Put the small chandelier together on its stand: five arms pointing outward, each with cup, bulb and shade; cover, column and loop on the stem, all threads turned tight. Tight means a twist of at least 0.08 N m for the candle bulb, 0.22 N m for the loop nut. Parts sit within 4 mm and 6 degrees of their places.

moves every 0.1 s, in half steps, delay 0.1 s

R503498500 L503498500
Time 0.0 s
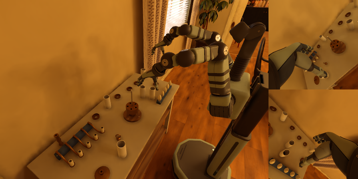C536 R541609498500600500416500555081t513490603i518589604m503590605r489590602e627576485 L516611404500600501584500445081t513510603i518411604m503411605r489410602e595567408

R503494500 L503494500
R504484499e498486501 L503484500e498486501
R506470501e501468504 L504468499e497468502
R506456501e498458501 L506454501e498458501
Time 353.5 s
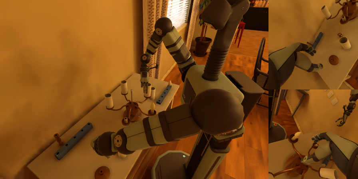C536 R518646450501600500482500402070t513498605i520580605m505580605r492533555e537546446 L465638329501600500569499428042t513488604i520434606m505433606r492466555e539553299

R556496618500572497500
R549508623500572497500
R541518622502572499500e523518580
R533530620502572499500e515528581
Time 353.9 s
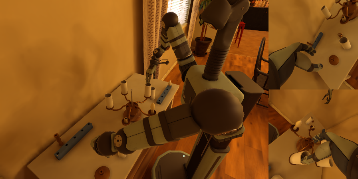C536 R528646475502600499434500425070t513498605i520580605m505580605r492533556e548543463 L465638329501600500569499428042t513488604i520434606m505433606r492466555e539553299

R523542618502572499500e505542581
R516552618503572500500e501552579
R513558618503572500500e506554575
R509560616500572500500
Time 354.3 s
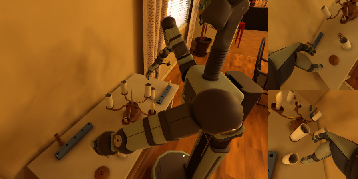C536 R533656501501600499405501469070t513498605i520580605m505580605r492533556e550551480 L464639329501600500569499428042t513488604i520434606m505433606r492466555e539553299

R508558611502570499500
R507552597503562500500
R505542581503552500500
R503528558503538500500
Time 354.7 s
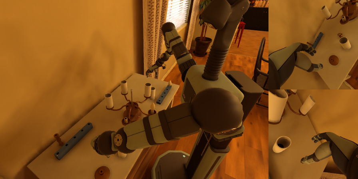C536 R535668523501600498402501517070t513498605i520580605m505580605r492533556e554562493 L465638329501600500569499428042t513488604i520434606m505433606r492466555e539553300

R502516536503524500500
R500508517503512500500
hold
hold
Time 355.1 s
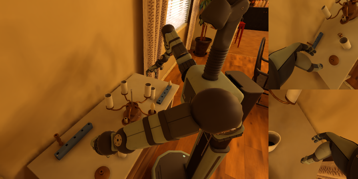C536 R535671530501600499405501533070t513498605i520580605m505580605r492533556e555566497 L464638329501600500570499428042t513488604i520434606m505433606r492466555e539553300

hold
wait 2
R501498494
R500496493
hold
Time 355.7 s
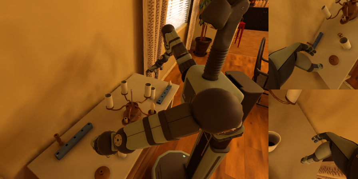C536 R535671530501600499405501532070t513498605i520580605m505580605r492533556e554565496 L464638329501600500569499428042t513488604i520434606m505433606r492466555e539553300

hold
hold
B501502499
B504509493
B509521482
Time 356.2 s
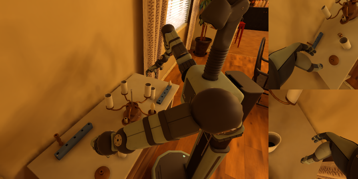C536 R535671529501600499405501533070t513498605i520580605m505580605r492533556e554565495 L464638329501600500569499428042t513488604i520434606m505433606r492466555e538553299

R500496493500500500500 B515534471
B520546463
R497494490 B523553458
B525555456
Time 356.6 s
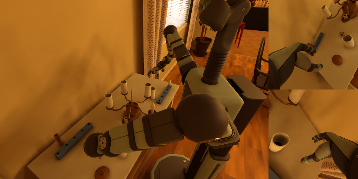C536 R540671521500600499408501539070t513498605i520580605m505580605r492533556e556565486 L455638327501600499564499423042t513488604i520434606m505433606r492466555e526553291

B525554456
B522550459
B519542465
B514531474
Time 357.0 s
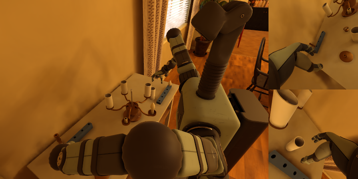C536 R545671504501600499414501551070t513498605i520580605m505580605r492533556e559565468 L436639322501600500553499415042t513488604i520434606m505433606r492466555e503553278

B508518485
hold
hold
hold
